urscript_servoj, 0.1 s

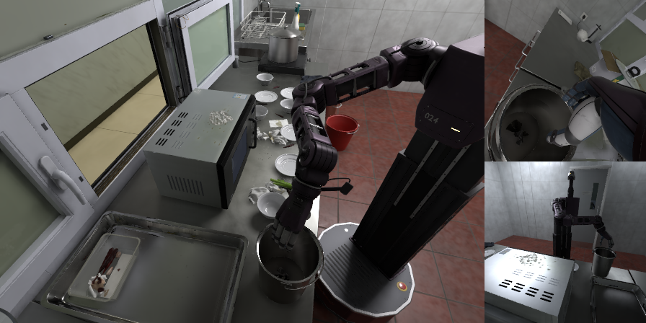R joints 71 24 -77 86 50 -63 38, 589 0 1053, 1 0 -100, 90 44 1, 55, tips 12 6 105, 17 73 105, 3 73 106, -10 71 103, -23 75 92. Torso joints 802. Camera 838 212 1598, -34 -64 -69, -87 49 -2
servoj([1.2396, 0.4272, -1.3481, 1.5086, 0.8788, -1.0950, 0.6639])
rq_move(82)
set_thumb([0.012, 0.006, 0.105])
set_index([0.017, 0.073, 0.105])
set_middle([0.003, 0.073, 0.106])
set_ring([-0.010, 0.071, 0.103])
set_little([-0.023, 0.075, 0.092])
set_torso([0.802])

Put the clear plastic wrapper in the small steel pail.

servoj([1.3066, 0.5072, -1.2989, 1.5895, 0.9720, -1.1806, 0.6324])
rq_move(51)
set_thumb([0.012, 0.002, 0.104])
set_index([0.017, 0.077, 0.105])
set_middle([0.003, 0.078, 0.105])
set_ring([-0.011, 0.078, 0.102])
set_little([-0.023, 0.079, 0.090])
